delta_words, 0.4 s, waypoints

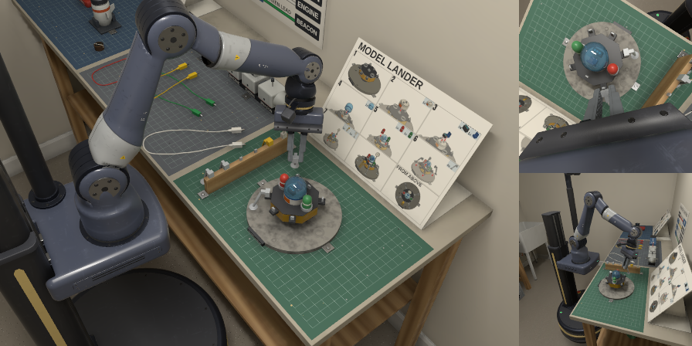R 82 960 936, -5 95 -32, -100 -2 9, 14. Base. Camera 1096, 0 74 68, 100 1 0

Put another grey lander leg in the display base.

R right 8 down 34 near 4 tipnear 1 cw 3 close 14 B501500500
